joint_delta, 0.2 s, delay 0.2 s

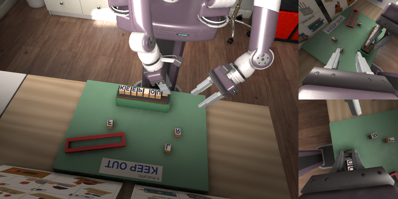R joints -21 11 49 92 55 30 62, 383 33 144, 0 44 -90, 100 0 1, 25. L joints 18 -2 71 79 68 51 44, 443 144 181, 31 -66 -69, -90 -43 1, 48. Torso joints 697. Base. Camera 899 -1 765, -59 -3 -81, -13 99 5

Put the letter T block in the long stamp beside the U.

R500516525479529489466496 B500500500
